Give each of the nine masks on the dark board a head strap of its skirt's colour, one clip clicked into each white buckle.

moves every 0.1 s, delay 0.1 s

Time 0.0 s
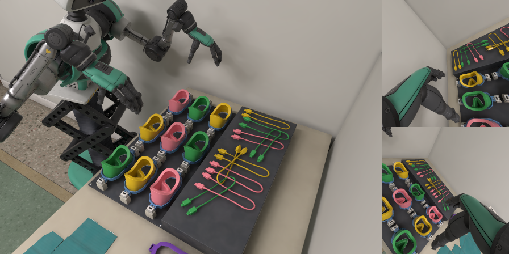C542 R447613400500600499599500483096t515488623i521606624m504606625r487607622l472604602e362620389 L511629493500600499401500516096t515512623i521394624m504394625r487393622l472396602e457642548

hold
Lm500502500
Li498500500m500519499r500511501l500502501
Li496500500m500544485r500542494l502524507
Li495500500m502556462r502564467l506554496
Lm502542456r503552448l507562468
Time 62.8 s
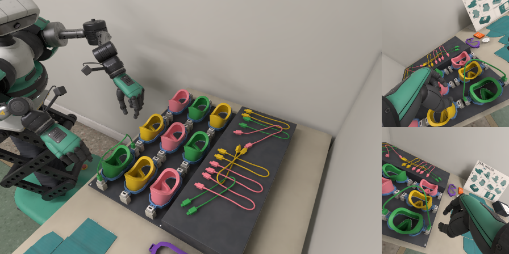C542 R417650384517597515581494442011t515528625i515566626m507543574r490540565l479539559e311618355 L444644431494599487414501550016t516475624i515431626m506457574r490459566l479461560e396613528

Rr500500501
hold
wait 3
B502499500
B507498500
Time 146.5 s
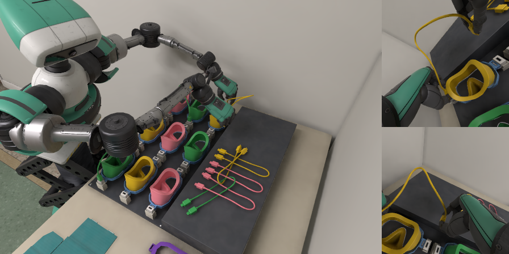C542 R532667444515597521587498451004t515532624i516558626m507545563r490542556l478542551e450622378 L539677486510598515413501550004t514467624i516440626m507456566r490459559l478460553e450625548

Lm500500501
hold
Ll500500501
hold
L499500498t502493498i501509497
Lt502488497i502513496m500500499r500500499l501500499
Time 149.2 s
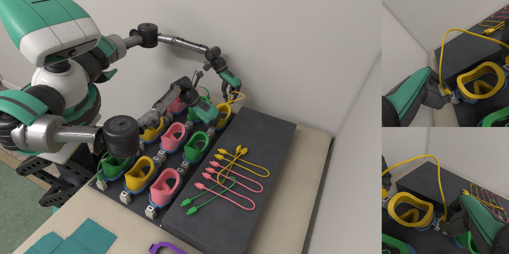C542 R521679453516597519585497448004t515532624i516558626m507545563r490542556l478542551e450628381 L543677493500599484412507547004t514467624i516441626m507455563r490457556l478458552e447627550

R500505499e499513500 L500505500
R500505500e499512500 L500505500
R500505500
R500504500 L499504500
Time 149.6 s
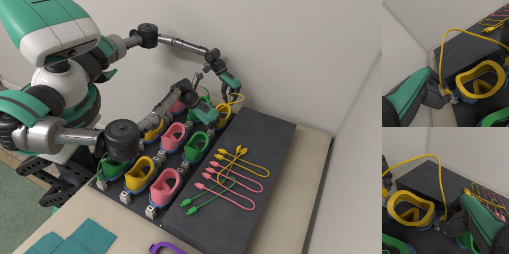C542 R521680453516597520585496448004t516533624i516558626m507545563r490542556l478542551e450632381 L543679493500599484412508547004t514467624i516441626m507455563r490457556l478458552e447627550

hold
hold
R500503500
hold
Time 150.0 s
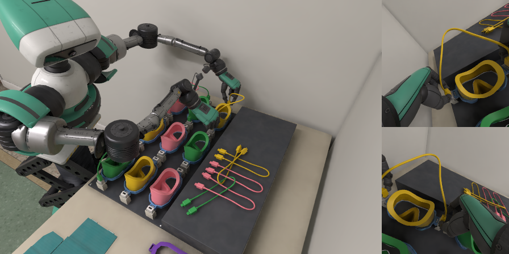C542 R521681453516597520585496448004t516533624i516558626m507545563r490542556l478542551e450632381 L543679492500599484412508547004t514467624i516441626m507455563r490457556l478458552e447627550

hold
R500504500500501500500t501518494i504481492 L500504500501499500500t503480493i504520492
Rt501522492i504477489 L500505501t504476491i505524490
R499506499499501499500t501523492i503476489r500501500 L500506501500499501500i504524489l500500499
R499506499498501499500t502523492i501477489 L501506501500499501500
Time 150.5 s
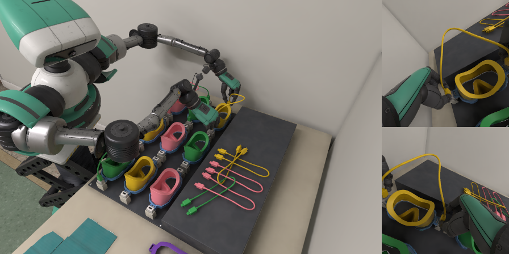C542 R520681453517597520585496447003t516533624i520557625m506545563r490542556l478542551e450632382 L543679493501599484411508546003t514466624i516442626m507455563r490457556l478458552e447628550

R499507499498502500500 L501507501
R500508499 L500508501501499501500
L500508501
hold
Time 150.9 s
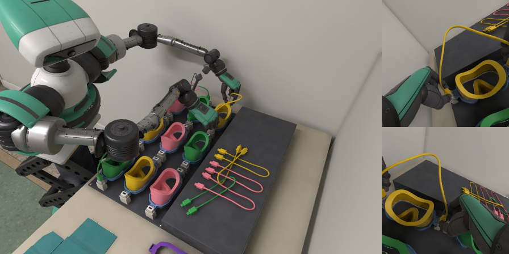C542 R520681453518597518584494446003t515532624i517557625m507545563r490543556l478542551e450632382 L543680493501599484411508544003t514467624i516442625m507455563r490457556l478459551e447628550

hold
R501505500t504528489i504474488 Lt505472488i505527487
R502503500t505535484i506468482 L501508501t506465483i506534481
R502502500t505536483i506467481 L500511501t506464482i507535480
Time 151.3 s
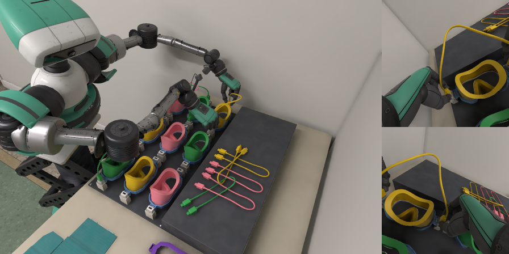C542 R520681453518597518584494446003t516533624i517557625m507545563r490543556l478542551e450632382 L543680493501599484411508544003t514466624i516442625m507455563r490457556l478459551e447628550

L499515501e500499500
L499518501
R501504500 L499520501
R501509500i507466481 L500517502
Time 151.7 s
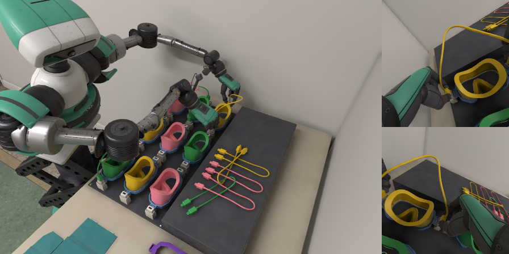C542 R520681453518597518584494446003t516533624i516557625m507545563r490543556l478542551e450632382 L543681492501599484411508544002t514466624i516442625m507455563r490457556l478459551e447627550

R501515501 L500516502
R501519501 L501511501
R501521500 L501506501
R501518500e498511501 L501505501
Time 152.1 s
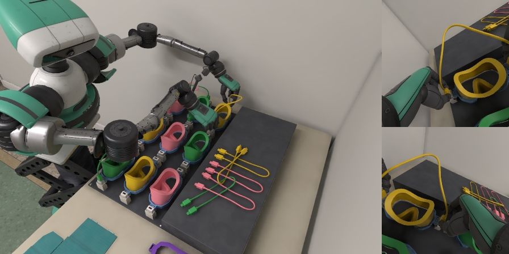C542 R520683453519596518584494446002t516534624i516557625m507545563r490543556l478542551e449633382 L543681492501599484411508544002t514466623i516442625m507455563r490457556l478459551e448627550

R500516500e498510502
R501509499e498509502
R501502499e499504501
R501501499e500503501 L501506501
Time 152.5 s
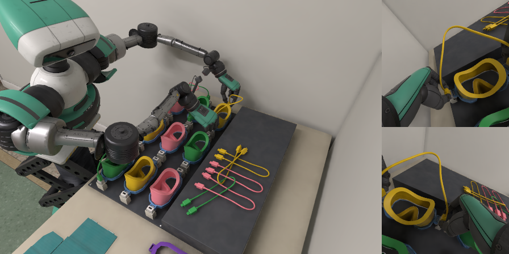C542 R520683453518597518584494446003t517533624i516557625m507545563r490543556l478542551e449636382 L543681492501599484411508544002t514466624i516442625m507455563r490457556l478459551e447627550

hold
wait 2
R501501500t501519493i503481492 L500505501t503481493i503519492
R500501500t501500500i500499500 L500504501t500499500i500501500
R500500500t500499500i500501500 L500502501t500501500i500499500
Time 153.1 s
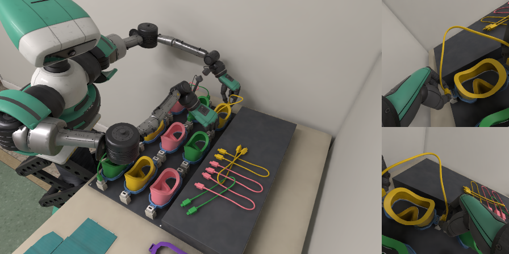C542 R520683453518597518584494446004t516532624i516558625m507545563r490543556l478542551e449636383 L543681492500599484411507544004t513467624i516442625m507455563r490457556l478459551e447627550

R499499500t500499500i500502500 L500501501t500501500i500498500
Rt500499500i500502500 L500500500t500501500i500498500
R499497500t500498500i500502500 L500498500t500502500i500498500
R499491499t499492500i499509500m500498503r500498503l500499503 L500494500t501505500i500495500m500500502r500502503l500501503
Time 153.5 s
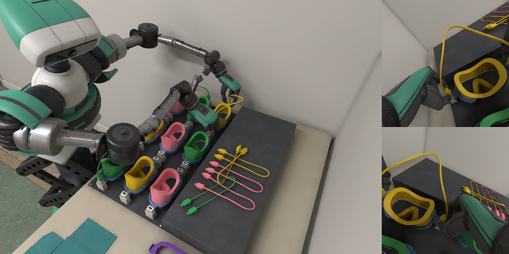C542 R520683453517597517584495446008t516530624i516561626m507545563r490543556l478542551e449636382 L543681493500599485411507544007t513469624i516439626m507455563r490457556l478459551e447627550

R499484498t499494500m500497505r500499503 L500489501i499496500m500501507r500501503
R498475497t499496500m500499507r500498507l501498506 L501480502t501502500m499500505r500502507l501502506
R498468495i500502500l501499503 L502471504m499500503
R497459495m500500504r500500504e502474492 L504460505m500501504r500500504l500500503
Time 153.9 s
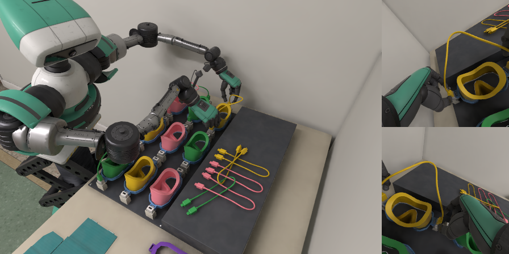C542 R520674452518597518584495446017t515524624i515569626m507543570r490541562l478540556e450632381 L543674493500599485411507544013t514473624i515435626m506456568r490459562l478461556e447626550

R497454494m500500502r500500502l500500502e502464492 L504453506r500500502l500500502
R496451494m500500502r500500502e500458492 L504448506m500501504r500500502
R496455494500500500500m500500502e498464492 L503450506500500499500l501500502
R497465496l500500502e497470495 L503460505m500499502
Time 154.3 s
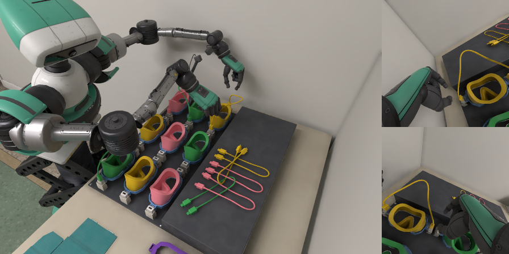C542 R518655449518597518584494446017t515524624i515569626m507543572r490541565l478540558e450617378 L545654496501599484411507544012t514472624i515434626m506457573r490459565l478461558e448622550

R498478498m500501502r500499501e497478497 L502474503r500501501l501500501
R500489499l501500501e498486499 L502486502
R500496499l501499501
hold
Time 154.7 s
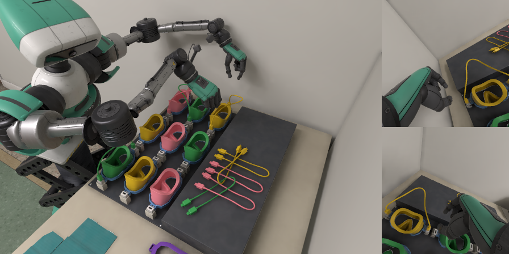C542 R518649449518597517584494446017t515524624i515569626m507543574r490540566l479540559e449611377 L545647497501599484411508544012t514472624i515434626m507456574r490460566l479461559e449621549

hold
L499500499
B501498495
B503491482
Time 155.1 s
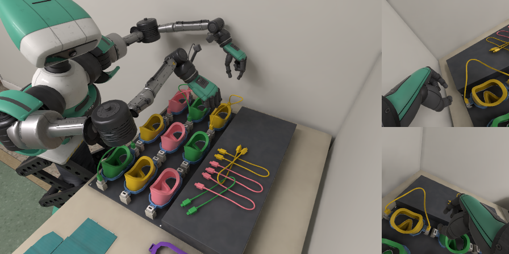C542 R518649448518597517584494445017t515524624i515569626m507543574r490540566l479539560e449611377 L545647496501599484411508545012t514472624i515434626m507456574r490460566l479461559e449621549

B506481463
L500499496500500500500 B508472447
B509467436
B509466433
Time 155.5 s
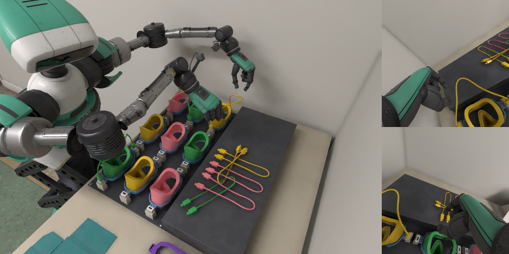C542 R518649419520597515576494435017t515524624i515569626m507543574r490540566l479539560e440611358 L551647464499599484417508556012t514472624i515434626m507456574r490460566l479461559e462621528

L499499500 B508469437
B507475450
B504484467
hold
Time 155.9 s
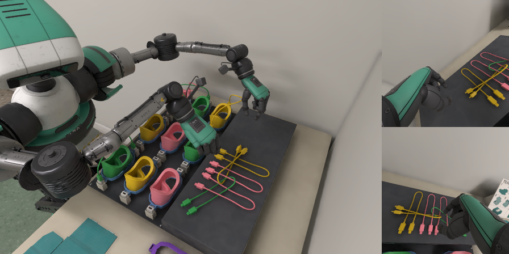C542 R513649387522597512566495425017t515524624i515569626m507543574r490540566l479539560e427611338 L552647426497599485426508567012t514472624i515434626m507456574r490460566l479461559e474621504

hold
hold
hold
hold
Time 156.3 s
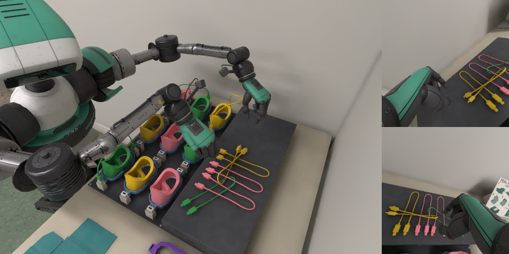C542 R513649388522597512565494425017t515524624i515569626m507543574r490540566l479539560e427611338 L552647427496599484427508567012t514472624i515434626m507456574r490460566l479461559e474621503

hold
hold
hold
R501501502499496501500t500499500i500501500 L500501500
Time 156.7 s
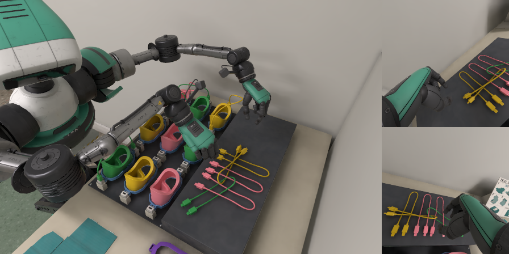C542 R513649387522597512565494424017t515524624i515569626m507543574r490540566l479539560e427611338 L552647426496599484427508567012t514472624i515434626m507456574r490460566l479461559e474621503

R502503502498491502500t500494500i500506500 L499502499501500501500
R503506504496483504500t500488500i500512500 L499504498502501502500
R504508507494476506500t500487500i500513500 L499506497503501503500
R506510510492471507500 L499509496505501503500
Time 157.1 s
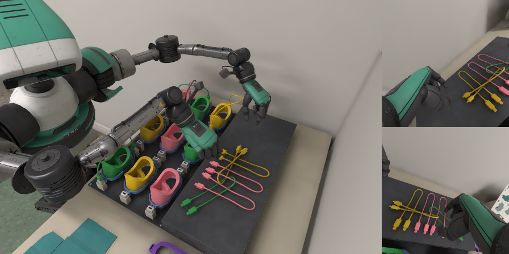C542 R513651389514599510580495440032t515514624i515580626m507544574r490540566l479539560e427612337 L552649425494599487427505568012t514472624i515434626m507456574r490460566l479461559e475621502

R506511511491468506500e501503501 L499511496506500504500
R506512511490466505500e501502502 L498512494506501505500
R505512510489466503500 L498514494507501506500
R505512511488466502500 L497517492508502506500
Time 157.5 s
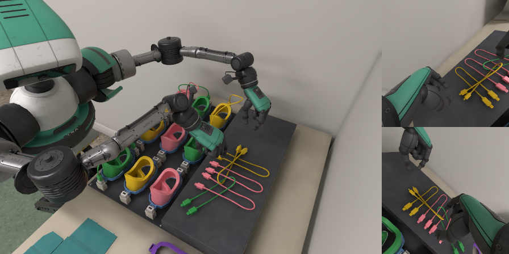C542 R516656393503600499598497481038t515510624i515583626m507544574r490540566l479539560e427614338 L551654424487599495428494569012t514472624i515434626m507456574r490460566l479461559e478620497

R504513512488466501500 L497520492509502507500
R504512512488467499500 L497520491510502508500
R504512511488467498500 L497520492510501508500
R504512510488467496500e501505501 L497519492509501507500
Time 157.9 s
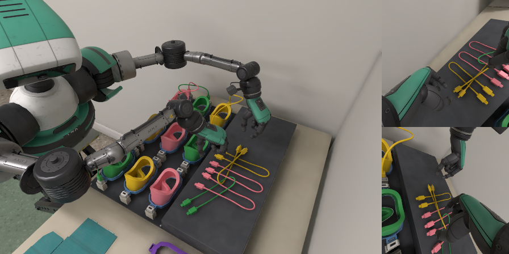C542 R518661397506598483596499527038t515510624i515584626m507544574r490540566l479539560e428617340 L550662421477597508431478569012t514472624i515434626m507456574r490460566l479461559e482621489

R503513511488466495500e501506500 L498517493508501506500
R502513511489467493500e500508498 L498514494507501505500
R502513510490467493500e499511497 L498511495506501504500
R502511508491469492500e498510495 L498509496505501503500
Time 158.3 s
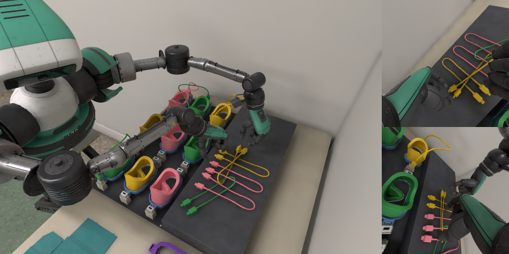C542 R520666401523594474574501567038t515510624i515584626m507544574r490540566l479539560e428620340 L549668419470594518434466567012t514472624i515434626m507456574r490460566l479461559e485622481

R501511507493473492500 L498508497504501503500
R501508505495480493500 L500505497503500502500
R501504503497487496500 L500503498
R500502502499493498500
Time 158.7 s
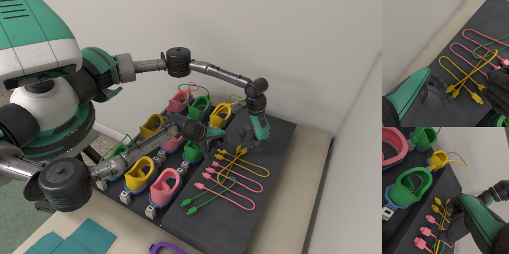C542 R521670403538589475551502586038t515510624i515584626m507544574r490540566l479539560e428624338 L548671418467592522436461566012t514472624i515434626m507456574r490460566l479461559e486622478

R500500501
hold
hold
hold
R499503500 L500502499
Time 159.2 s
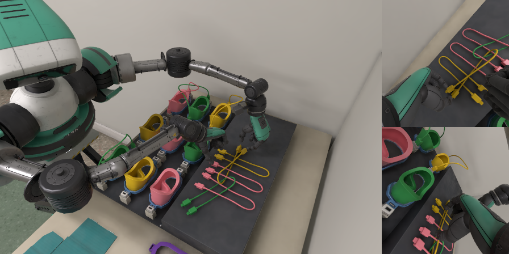C542 R521670403539589476549502587038t515510624i515584626m507544574r490540566l479539560e428624338 L548671418467592522436461566012t514472624i515434626m507456574r490460566l479461559e486622478

R499506499 L500505497
R499510498500499500500 L500510495499500499500
R500513498500499499500 L501513494498500499500
R500514499 L501513496498500499500
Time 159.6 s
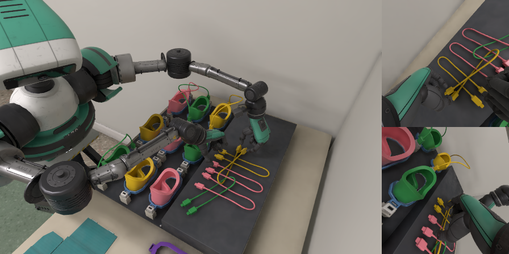C542 R521674403539589477548502588038t515510624i515584626m507544574r490540566l479539560e428626337 L549674416468592521435462566012t514472624i515434626m507456574r490460566l479461559e486624477

R500512499 L501510497499500499500
R500509499 L500507499
R500508499 L499506500
R500506500
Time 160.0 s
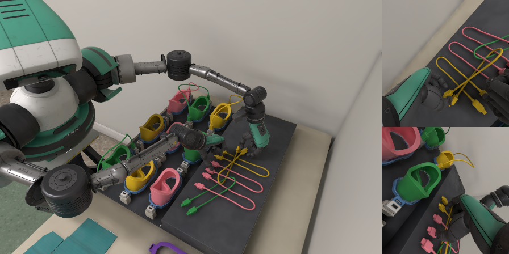C542 R521678402540589477548501588038t514510624i515584626m507544574r490540566l479539560e427628337 L549677415468593520435463566012t514473624i515434626m507456574r490460566l479461559e486625477

R499506500 Lt501499501
R500506500
hold
Rt503500501
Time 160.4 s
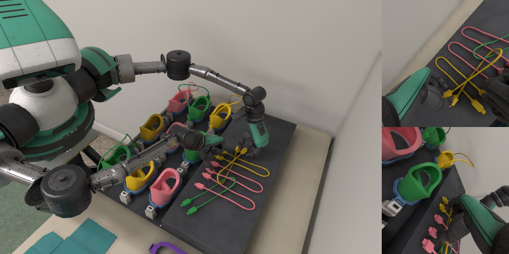C542 R521678403540588477548501588039t513510624i514584626m507544574r490540566l479539560e427629338 L549677415468593520435463566015t515475625i515434626m507456574r490460566l479461559e486625477

Rt504500501i501500500 Lt501495499
hold
Rt505500500 Lt501493499
Lt501493498
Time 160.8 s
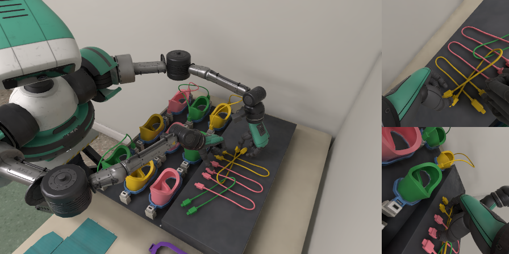C542 R521678403540588477548501588039t513510625i514584625m507544574r490540566l479539560e428628338 L549677415468593520435463566015t515475625i515434626m507456574r490460566l479461559e486625477

Rt506501500i502500500 Lt501493498
Lt501493498
Rt507501500 Lt501494499
hold
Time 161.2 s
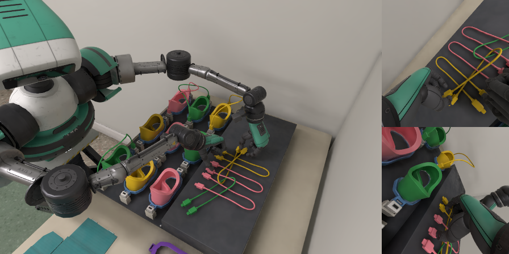C542 R521678403540588477548501588039t513510624i515584625m507544574r490540566l479539560e427628338 L549677415468593520435463566009t514470623i515434626m507456574r490460566l479461559e486625477

Ri501499500
Lt501501501
Rt507501501
L502501500499498499500t501502501
Rt508501501 L503500500497496498500t501502500
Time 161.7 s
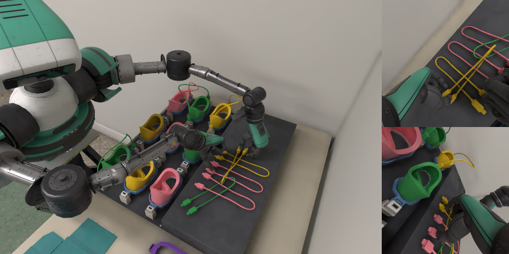C542 R521678403540588477548501588039t514510624i515584625m507544574r490540566l479539560e427628338 L549678415469593520435463566009t515470624i515434626m507456574r490460566l479461559e486625477

L505500499496495496500t500502500
Rt508501500 L506500498494496494500t500502500e496498513
L506500497493497492500
L505500497493499492500
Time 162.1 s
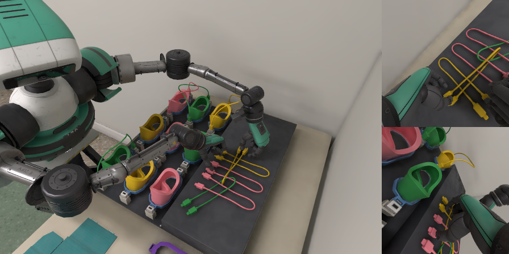C542 R521678402540588476548502588039t514510624i515584625m507544574r490540566l479539560e428628338 L551677414473596513429472564013t516473625i515434626m507456574r490460566l479461559e485625482

Rt508502500 L505501497493499492500
L505501496493499492500t500499500
Rt509502500i500498500 L504500497494499493500
Ri500498501 L503500498495500495500t500498500
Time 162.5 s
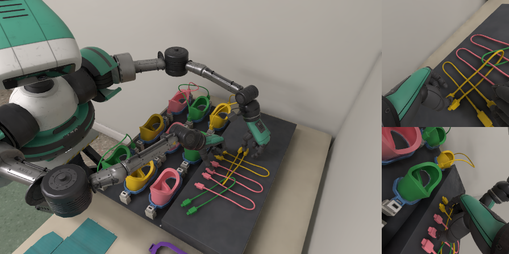C542 R521678402541588476548501588039t514510624i515584625m507544574r490540566l479539560e427628338 L553677412484599503426486565014t515474625i515434626m507456574r490460566l479461559e483626487

L501498500496500495500t500497499
L499494502496499495500
L497492504495499495500t500497499
L496492505495499495500t500499500
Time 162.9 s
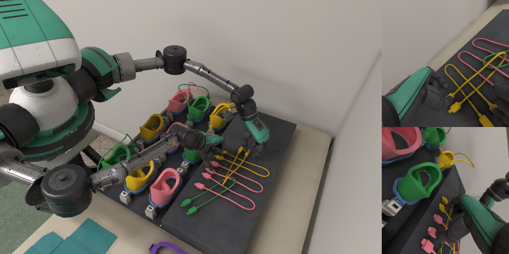C542 R521678403540588476548501588038t515510624i515583626m507544574r490540566l479539560e427628338 L553675412491600498424495565011t515472624i515434626m507456574r490460566l479461559e481626492

Rt508502501 L496494504496500496500t500501501
L498497502
hold
Ri500500499
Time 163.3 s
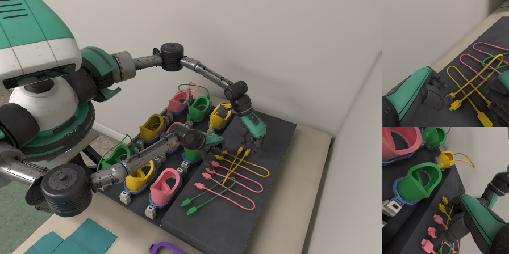C542 R521678403540588476548502588038t515510625i515583626m507544574r490540566l479539560e428628338 L552673414496600493424501565012t515472625i515434626m507456574r490460566l479461559e479626496

hold
L500501500
hold
Rt507501500i500501500
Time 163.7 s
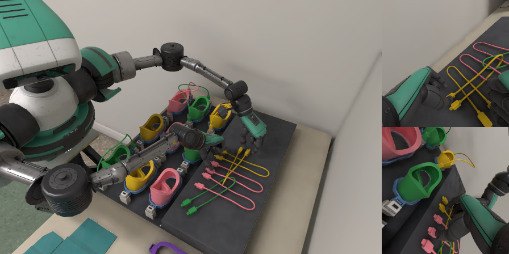C542 R521678403540588476548502588038t515510625i515583625m507544574r490540566l479539560e428628338 L551673414496600493424501565012t515472625i515434626m507456574r490460566l479461559e479626496

hold
hold
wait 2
Rt507500500
L503502499504499504500t500496499i501504499
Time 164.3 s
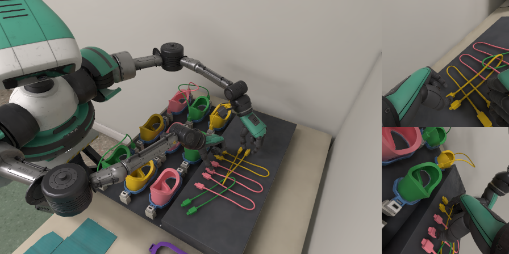C542 R521678403540588476548502588038t515510624i515583625m507544574r490540566l479539560e428628338 L551673414496600493424501565012t515472625i515434626m507456574r490460566l479461559e479626496

L506506499511498512500t501489497i502511497m500500498r500500498l500500499
Ri500501501 L506507497514498516500t500495499i500505499m499500500r500499500l500501500
L505507497512498515500t501490497i501509497m500500498r500499498l500500498
L503506499508499510500t501486495i502513495m500500497r500500497l500500497
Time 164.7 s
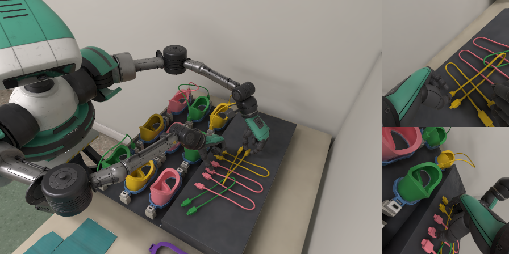C542 R521678403540588476548502588038t515510624i515584626m507544574r490540566l479539560e428628338 L553675414480598506424481562001t516465623i516442624m506456573r490460565l479461559e484625483

L502506500505500505500t499504501i499495501m500500501r500500501l500500501
L501505500502500502500l500500502
L500504500i498490503m500500502r500500502l500500502
L499502502m500500501r500500501
